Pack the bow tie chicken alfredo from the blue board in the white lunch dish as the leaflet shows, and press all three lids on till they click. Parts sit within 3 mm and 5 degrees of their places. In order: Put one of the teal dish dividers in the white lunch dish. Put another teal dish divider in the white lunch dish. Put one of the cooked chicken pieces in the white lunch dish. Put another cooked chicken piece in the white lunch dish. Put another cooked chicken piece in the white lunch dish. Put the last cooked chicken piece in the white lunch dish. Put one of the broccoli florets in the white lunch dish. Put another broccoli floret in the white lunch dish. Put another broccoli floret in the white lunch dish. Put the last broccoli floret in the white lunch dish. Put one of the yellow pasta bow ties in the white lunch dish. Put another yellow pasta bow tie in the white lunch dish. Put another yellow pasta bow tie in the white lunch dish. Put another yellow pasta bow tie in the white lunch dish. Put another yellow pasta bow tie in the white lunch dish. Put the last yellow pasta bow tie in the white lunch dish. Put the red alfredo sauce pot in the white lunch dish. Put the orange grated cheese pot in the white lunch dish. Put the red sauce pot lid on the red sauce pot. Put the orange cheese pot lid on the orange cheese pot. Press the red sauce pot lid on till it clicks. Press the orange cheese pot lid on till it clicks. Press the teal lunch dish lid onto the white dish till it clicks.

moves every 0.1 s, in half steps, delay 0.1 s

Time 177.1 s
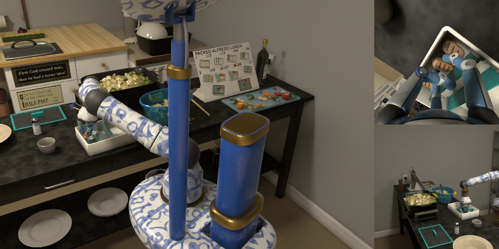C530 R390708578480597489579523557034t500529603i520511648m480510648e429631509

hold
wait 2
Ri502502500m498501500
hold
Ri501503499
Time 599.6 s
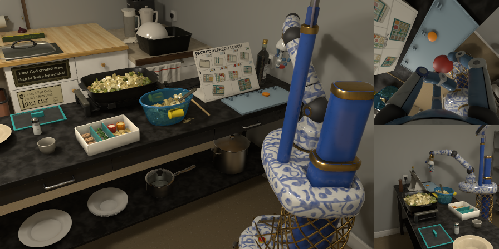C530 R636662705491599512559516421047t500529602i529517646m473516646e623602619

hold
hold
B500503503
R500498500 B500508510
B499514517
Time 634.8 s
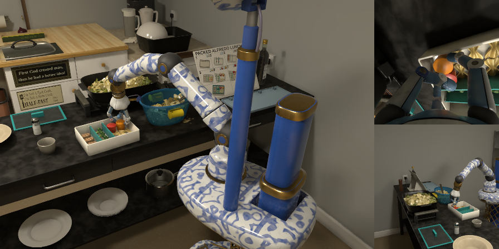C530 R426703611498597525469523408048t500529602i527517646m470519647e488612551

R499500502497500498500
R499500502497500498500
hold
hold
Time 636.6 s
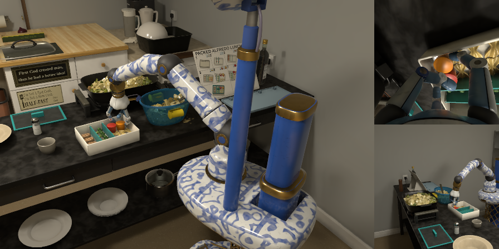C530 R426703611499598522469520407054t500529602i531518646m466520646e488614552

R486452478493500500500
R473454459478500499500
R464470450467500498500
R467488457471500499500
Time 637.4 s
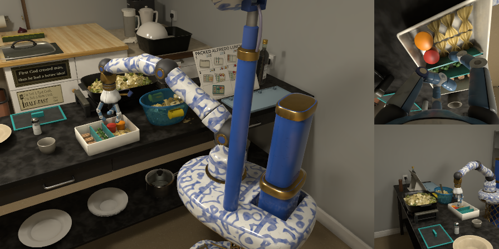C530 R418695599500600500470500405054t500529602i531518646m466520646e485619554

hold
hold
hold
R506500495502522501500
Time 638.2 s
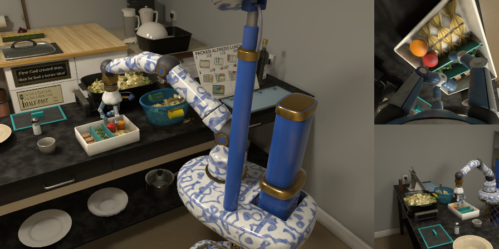C530 R421695596499600502435501424054t500529602i531518646m466520646e487613550

R513498485506570499500
R512498487506570499500
R509498487506570499500
R509498487504570498500e489494470
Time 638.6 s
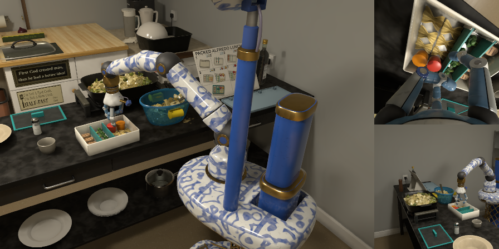C530 R423694593501600506406503466054t500529602i531518646m466520646e487609545

R509500487504570498500
R509500487504570498500
R511498488505568496500
R511498488503570495500
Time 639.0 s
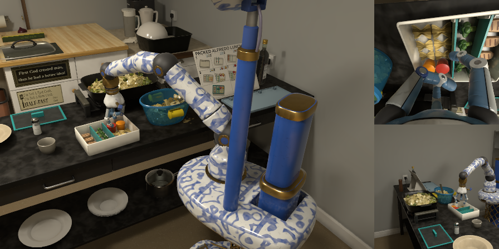C530 R425694590506600507401505516054t500529602i531518646m466520646e484609539

R510500490503570495500
R508500489503570495500
R510498490503570495500
R509498487501570496500
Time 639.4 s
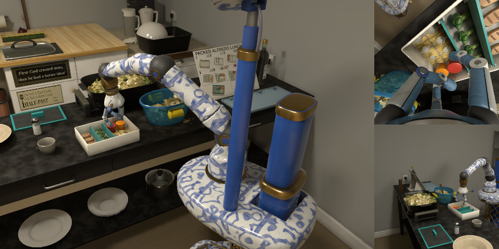C530 R427694588512599504423507563054t500529602i531518646m466520646e482610537

R511500488501568496500
R511500488501568496500
R511500488501570496500
R511498488499570494500
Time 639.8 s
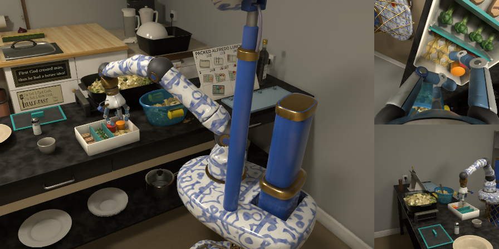C530 R430694585515599497464508593053t500529602i531518646m466520646e480611535

R512498487499568494500
R513500485498568496500
R515498486498564496500
R513498489498550496500
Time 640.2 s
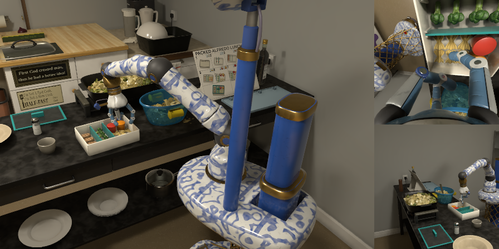C530 R433694582515598488513510599054t500529602i531518646m466520646e480611535

R509500491498536499500
R505500493498520499500
R503498500500506500500
R500500500
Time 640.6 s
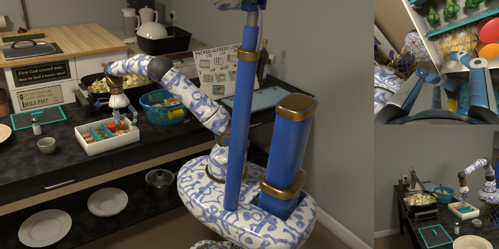C530 R434694581513598485530510595053t500529602i531518646m466520646e481610534

hold
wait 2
Ri518510501m481511500
Ri519511501m482510501
Ri518510500m481511499
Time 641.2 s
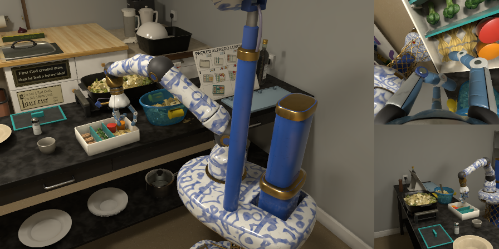C530 R434694581513598485529510595066t500529602i539523648m458525647e481610534

Ri512507500m481511497
Ri508505500m481511495
Ri507504501m483510495
Ri506503500m487508495
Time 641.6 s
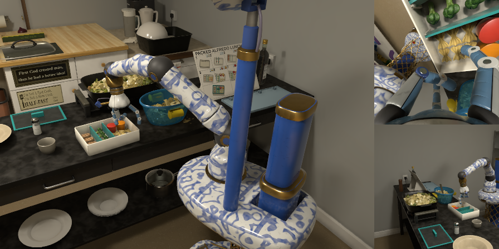C530 R434694581513598485529510595096t500529602i555532648m435538644e481610534

Ri506503500m490506497
Rt500499498i506503500m492504498
Ri506503500m494504498
Rt500499498i506503499m493504497
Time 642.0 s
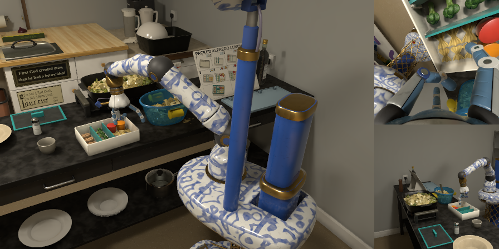C530 R434694581513598485529510595112t500528601i563536648m422545640e481610534

Ri506504499m493504497
Ri506504499m494503497
Rm494503496
Rt500500501m495503497
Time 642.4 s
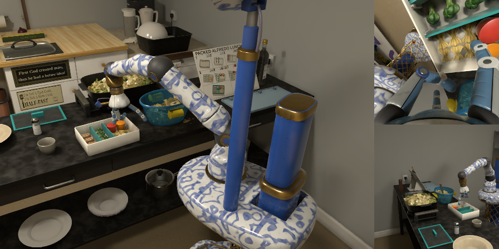C530 R434694581513598485529510595123t500527599i570541647m414550637e481610534

hold
Rt500501502
R500502500t500501502
R499526502e488512496
R497554500
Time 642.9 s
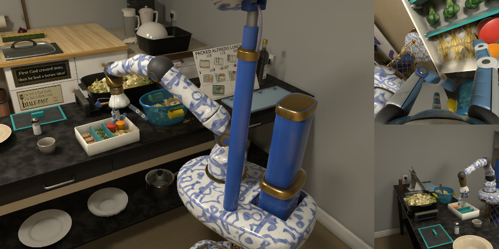C530 R433694581513598485529510595128t500529602i571541647m409553634e480611534

R496560499
R497546500
R497524505
R495508511
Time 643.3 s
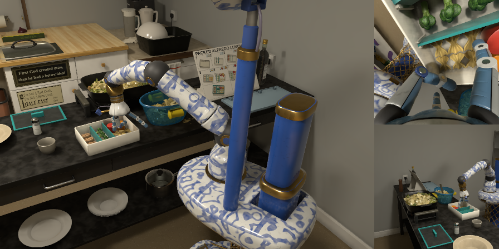C530 R433705581513598485529510595128t500529602i571541647m409553634e477615535

R493500513t500500502
R492500511t500500503
R494500508t500500504
Rt500500503
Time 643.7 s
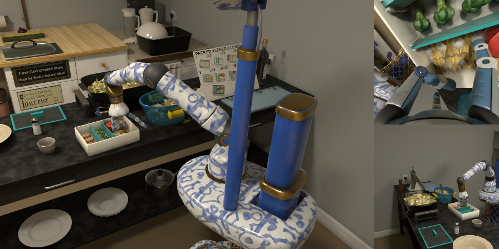C530 R431706583513598485529510595128t500529605i571541647m409553634e476618537

R501498498t500500502
R503496495
R502472497t500500501
R501446498
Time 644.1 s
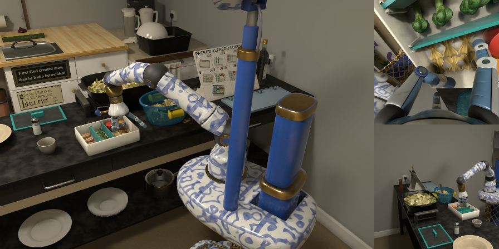C530 R432705583513598485529510595128t500529607i571541647m409553634e477616537

R501440498
R500452500
R500474500
R502490501
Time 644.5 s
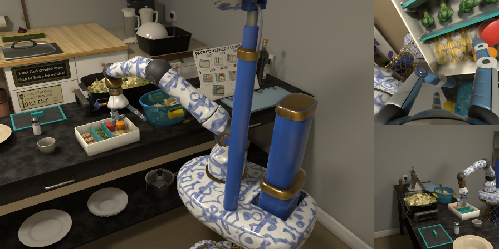C530 R432694583513598485529510595128t500528608i571541647m409553634e479613536

hold
R500500500
hold
hold
hold
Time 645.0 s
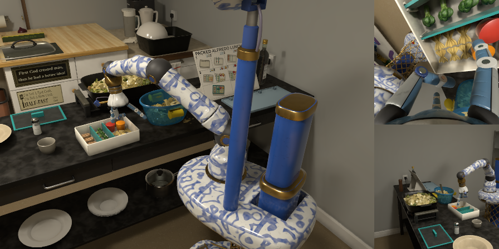C530 R432694583513598485529510595128t500528608i571541647m409553634e479613536

R499476509510494510500
R498454516520488520500
R500448514520488520500
R499462512515492513500
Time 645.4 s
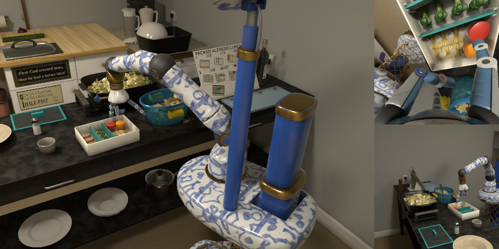C530 R431686586502600497522502598128t500529608i571541647m409553634e484605532

R497480508509496509500
hold
R500498500
hold
